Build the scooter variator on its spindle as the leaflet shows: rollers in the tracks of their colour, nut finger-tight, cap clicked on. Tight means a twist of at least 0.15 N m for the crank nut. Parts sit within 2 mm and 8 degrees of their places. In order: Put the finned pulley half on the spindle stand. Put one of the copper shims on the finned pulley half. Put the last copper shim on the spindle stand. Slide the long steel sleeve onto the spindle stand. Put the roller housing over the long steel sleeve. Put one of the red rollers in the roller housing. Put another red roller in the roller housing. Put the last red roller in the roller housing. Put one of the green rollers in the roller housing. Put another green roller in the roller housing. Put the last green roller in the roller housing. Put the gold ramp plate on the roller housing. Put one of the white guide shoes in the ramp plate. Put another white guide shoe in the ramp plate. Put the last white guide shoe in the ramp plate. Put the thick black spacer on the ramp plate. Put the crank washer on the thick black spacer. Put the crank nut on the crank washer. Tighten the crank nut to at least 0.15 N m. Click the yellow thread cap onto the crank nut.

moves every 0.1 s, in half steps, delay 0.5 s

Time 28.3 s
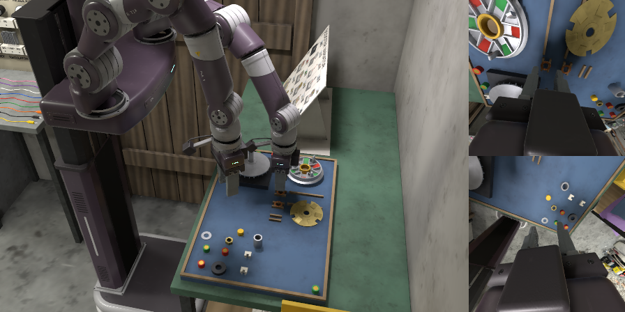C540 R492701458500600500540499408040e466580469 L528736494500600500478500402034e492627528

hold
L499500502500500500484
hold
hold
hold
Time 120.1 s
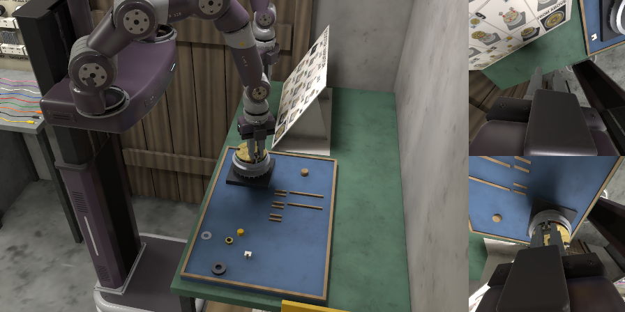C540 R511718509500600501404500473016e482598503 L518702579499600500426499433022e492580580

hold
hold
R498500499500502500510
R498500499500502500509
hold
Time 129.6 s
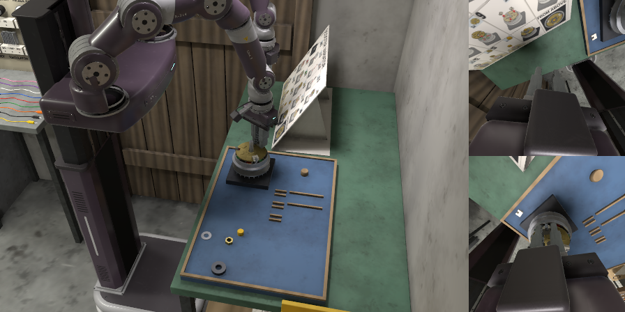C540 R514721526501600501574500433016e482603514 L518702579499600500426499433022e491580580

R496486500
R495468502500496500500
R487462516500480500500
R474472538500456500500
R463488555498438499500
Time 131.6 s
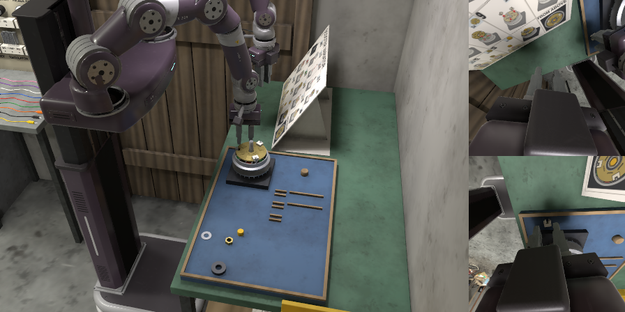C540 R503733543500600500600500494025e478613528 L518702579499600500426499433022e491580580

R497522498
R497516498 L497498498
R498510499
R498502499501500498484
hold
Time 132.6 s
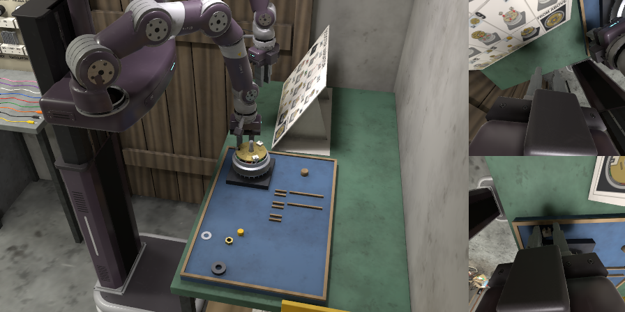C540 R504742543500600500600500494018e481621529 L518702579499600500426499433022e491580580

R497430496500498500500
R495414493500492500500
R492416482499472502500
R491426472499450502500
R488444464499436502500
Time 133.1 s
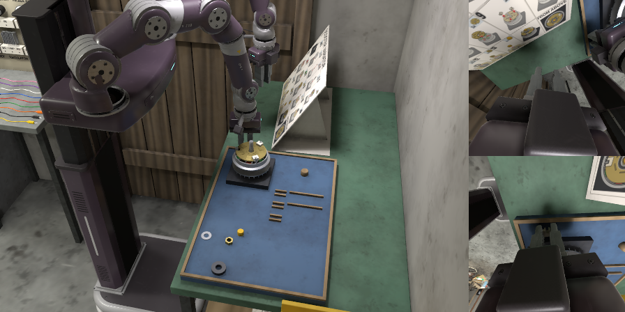C540 R504739543501600501600499494016e480619529 L518702579499600500426499433022e491580580

R487464458499428502500
R488480456498424499500
R488488456498424499500
R487490458498426499500
R487490458500426500500
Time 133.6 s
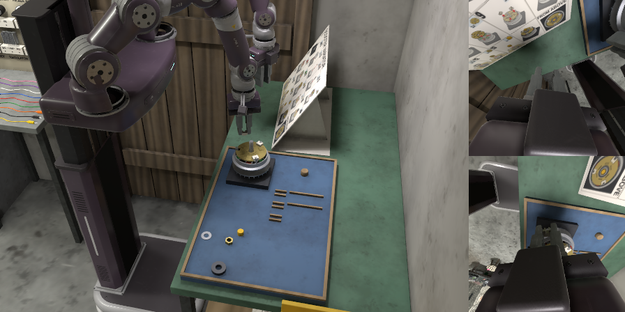C540 R502719539501600501598499520016e476600525 L518702579499600500426499433022e491580580

R486492460500428500500
R486494463498434499500
R491506472498454499500
R493516484500474500500
R497514494500488500500
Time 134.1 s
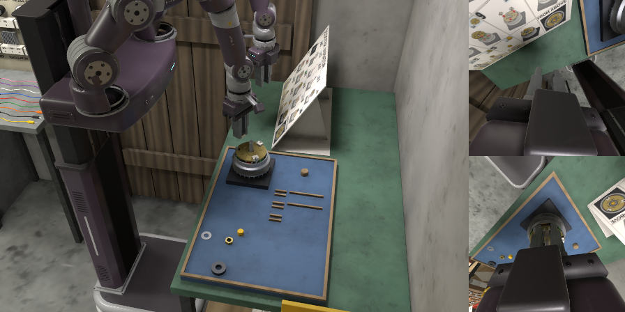C540 R499714528501600501561499579016e475593518 L518702579499600500426499433022e491580580

hold
hold
hold
R497502498
R497508498
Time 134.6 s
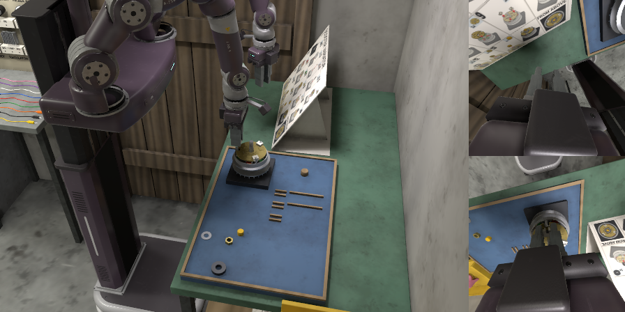C540 R497716521501600501521499598016e476593513 L518702579499600500426499433022e491580580

R498510499
R498510499
R497510501
R496510500
R497510498
R498508499
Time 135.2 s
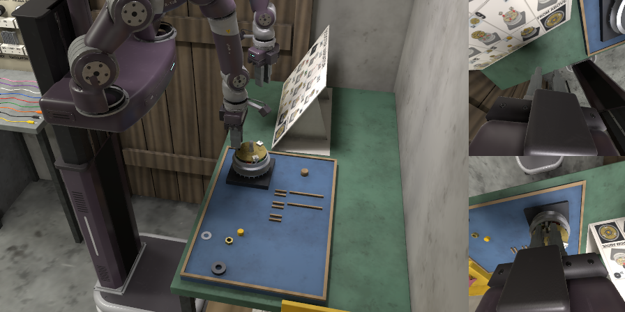C540 R497717521501600500521499598016e477594513 L518702579499600500426499433022e491580580

R498504499
hold
hold
hold
hold
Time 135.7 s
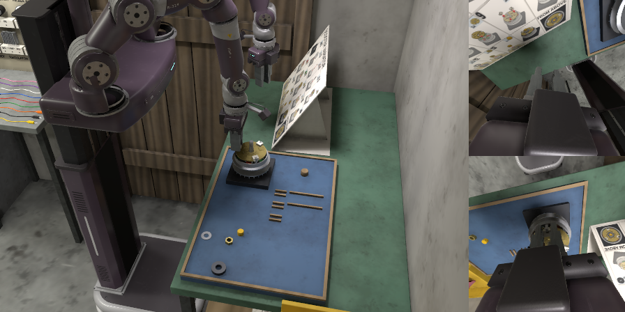C540 R497720521501600500521499598016e478596514 L518702579499600500426499433022e491580580

R498500499499500502510
R498500499499500502509
hold
hold
R497494498
R497478496499502497500
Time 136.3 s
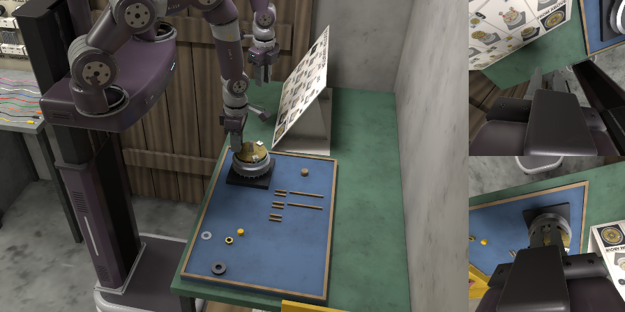C540 R497721521501600500521499598016e478597514 L518702579499600500426499433022e491580580

R496464486499508497525
R492468452500528500500
R488482415502550501500
R485492391500562500500
R485496384500568500500
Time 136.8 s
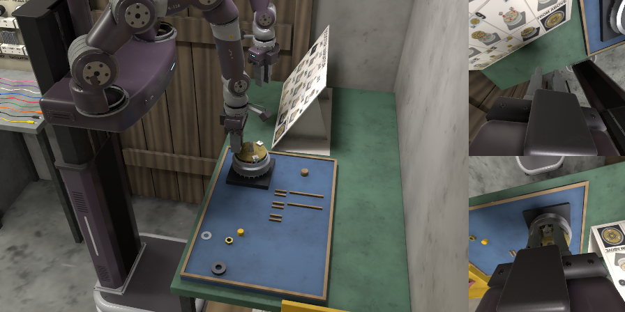C540 R497720521500600500522500598025e478597514 L518702579499600500426499433022e491580580

R483498383500570500500
R483500383500568500500
R482500385497568501500
R485498384497570501500
R485498384500570500500
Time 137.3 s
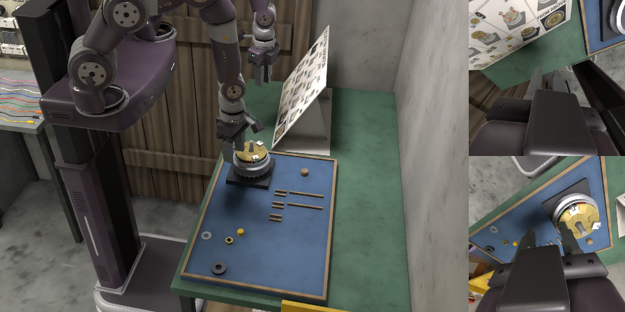C540 R495715502501600500557499582050e477590502 L518702579499600500426499433022e491580580

R486498382500568500500
R484500381497568501500
R483500383497568501500
R484506386497568501500
R486514394498564499500
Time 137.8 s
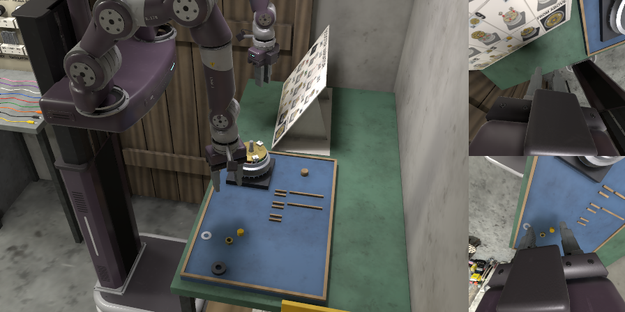C540 R491715471501600500595499531050e476590477 L518702579499600500426499433022e491580580

R488528415498550499500
R491544442497534501500
R493554467497520501500
R496556482497510501500
R499552493
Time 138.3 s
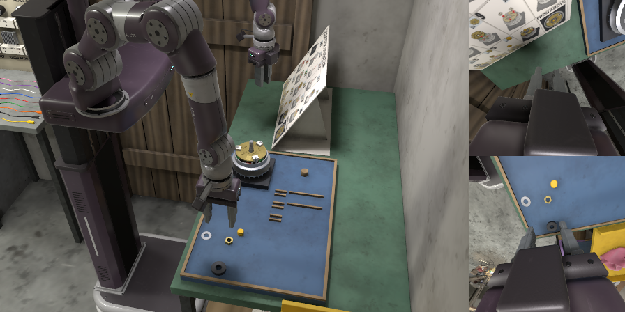C540 R487716440501600501595499469050e468592454 L518702579499600500426499433022e491580580

R498542499498502499500
R497522501
hold
R499498502
hold
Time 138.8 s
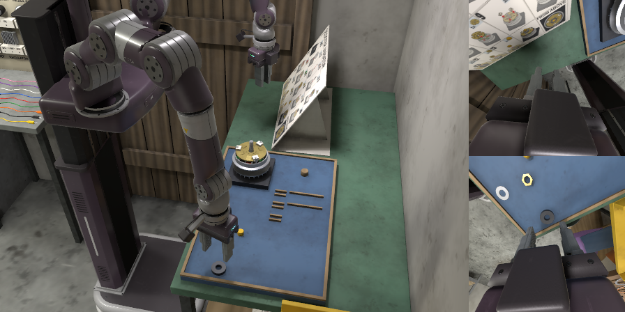C540 R485729428500600500585500448050e468604443 L518702579499600500426500433022e491580580

hold
hold
R499498502
R500498504
hold
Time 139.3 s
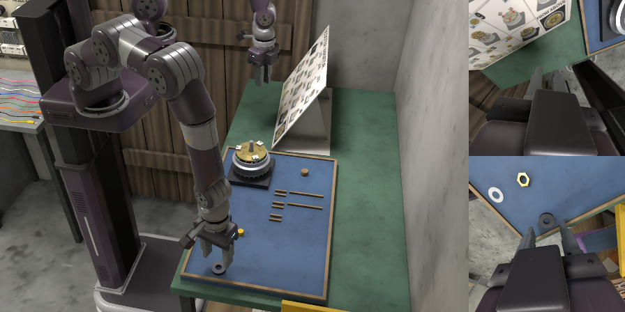C540 R485733428501600500585499447050e469610442 L518702579499600500426500433022e491580580

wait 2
R497516501
R497532501
R497534501
R497528501
R497522501500500500500
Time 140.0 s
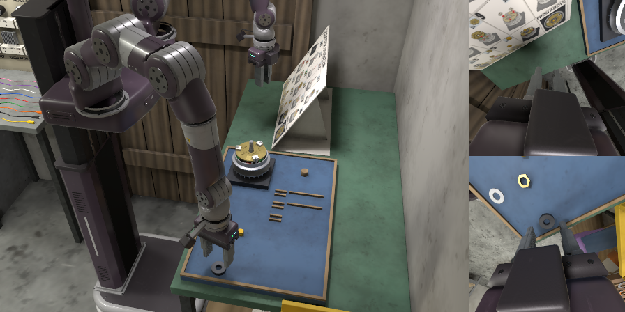C540 R486733428501600499585499447050e469610442 L518702579499600500426500433022e491580580

R497518501
R500508500
R499502502500500500481
hold
hold
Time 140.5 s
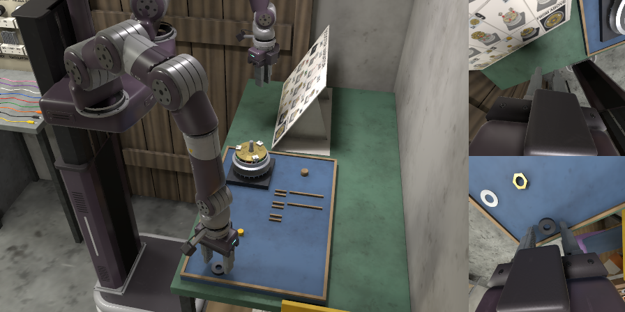C540 R485740428501600500585499447050e470616441 L518702579499600500426500433022e491580580

hold
R499494502
R499476506500500500492
R502456517500498500500
R511452554500494500500
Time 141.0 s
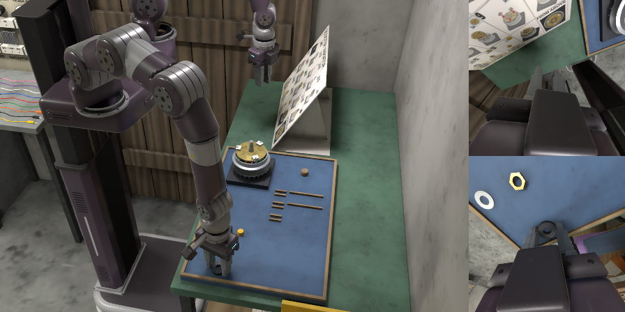C540 R485743428500600500585500447037e471619441 L518702579499600500426500433022e491580580

R520454591500490500500
R524456612500488500500
R526458618502488501500
R528458619502486501500
R526458618503486499500
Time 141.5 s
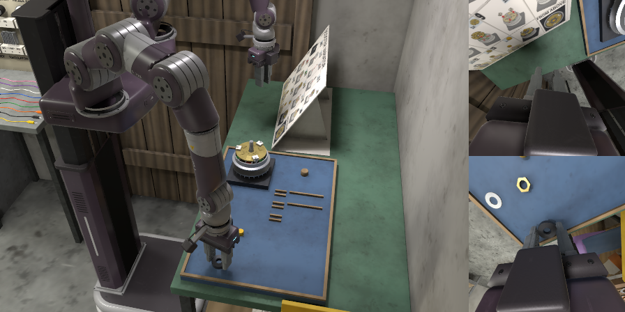C540 R486737431500600500585499448037e471614442 L518702579499600500426500433022e491580580

R526458618503488499500
R526460618502488501500
R528458619502488501500
R528458619502488501500
R528458619503486499500
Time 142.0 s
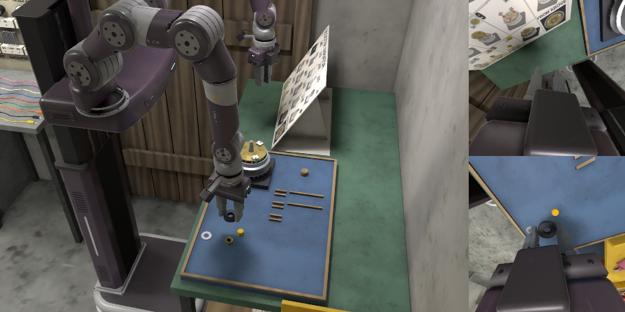C540 R494726461500600499591499458037e478602464 L518702579499600500426499433022e491580580

R526458618503486499500
R524460612502488501500
R523464602502490501500
R517486572503492499500
R510506540
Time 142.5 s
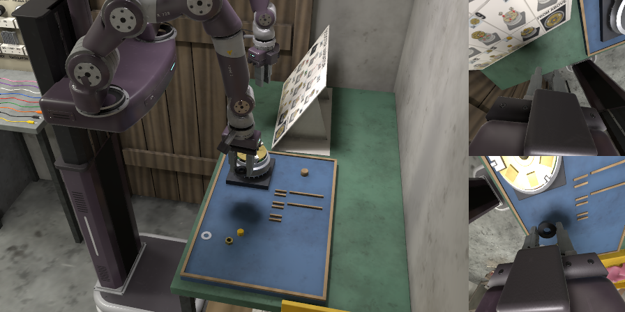C540 R501715493500600499595499469037e479592490 L518702579499600500426499433022e491580580

R504508514
R499502502
hold
hold
hold
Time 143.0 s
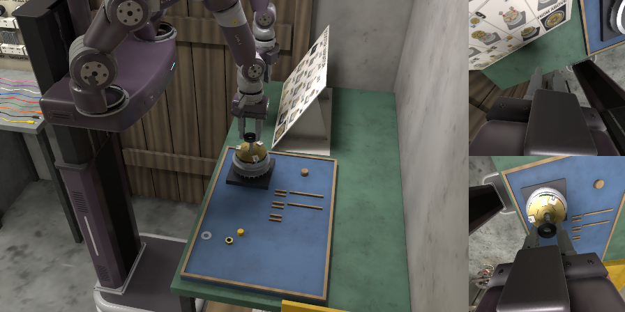C540 R507708518500600500598500478037e476590509 L518702579499600500426499433022e491580580

hold
hold
R497498496
hold
hold
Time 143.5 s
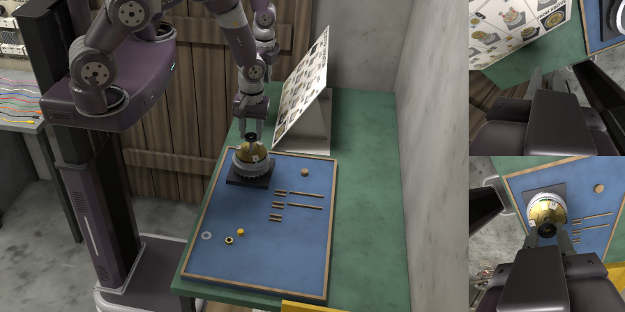C540 R507709519501600500598500478037e476590509 L518702579499600500426499433022e491580580

hold
R498504499
R497510496
R497514496
R497516496
R497520496498498499500
R497524496
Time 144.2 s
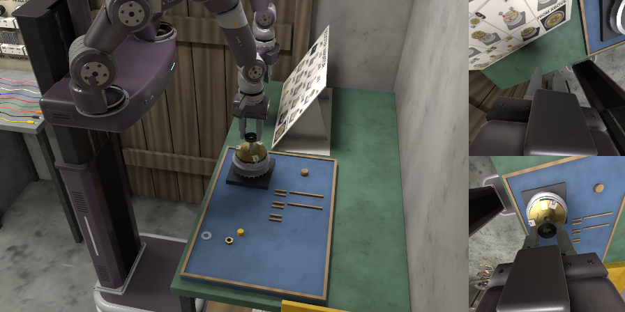C540 R507709519501600500598500478037e476590509 L518702579499600500426499433022e491580580

R497522498500500500500
R497516498
R498508499
R497504501
R497502501
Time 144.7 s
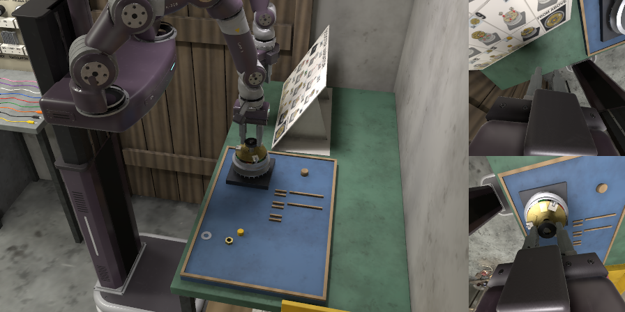C540 R508715518501600500598499479037e479595509 L518702579499600500426499433022e491580580

R499502502
R498504499
R497506496
R497508496
R497506498
